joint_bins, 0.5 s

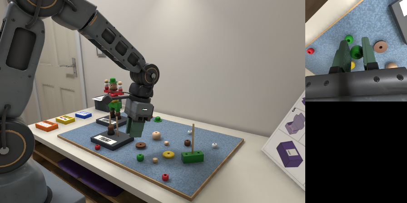R joints 12 14 117 3 62 11, 397 -63 106, -22 9 -97, 42 91 0, 23. Torso joints 424. Base. Camera -64 -521 382, 75 61 -26, 63 -78 -2

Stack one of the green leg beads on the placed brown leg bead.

83 123 111 155 137 231 52 128 128 128 128
